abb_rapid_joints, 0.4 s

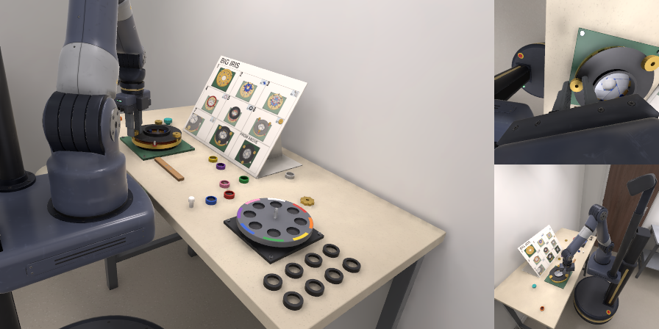R joints -55 34 101 0 45 -63, 284 323 60, 0 -1 -100, 88 48 0, 24. Torso joints 488. Base. Camera -109 -676 468, 59 68 -43, 78 -61 9
MoveAbsJ [-55.3,33.5,101.4,-0.4,45.3,-63.1], vmax, fine, tool0;
g_MoveTo 23.6;
Set_torso [487.6];
Set_base [0.0,0.0,0.0];

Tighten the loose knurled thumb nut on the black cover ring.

MoveAbsJ [-55.4,33.5,101.6,-0.9,45.1,-7.2], vmax, fine, tool0;
g_MoveTo 0.0;
Set_base [0.0,0.1,0.0];
